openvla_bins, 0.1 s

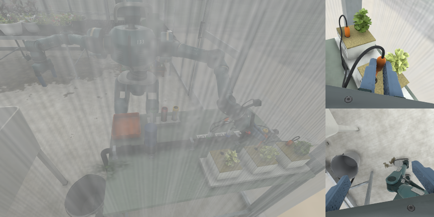R -720 -182 967, -6 77 63, -1 -64 77, 110. L 423 118 647, 73 68 0, -49 53 -69, 13. Base. Camera 644, 6 -77 -63

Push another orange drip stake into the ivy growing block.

128 128 128 128 128 128 255 128 130 130 128 128 128 0 128 128 128
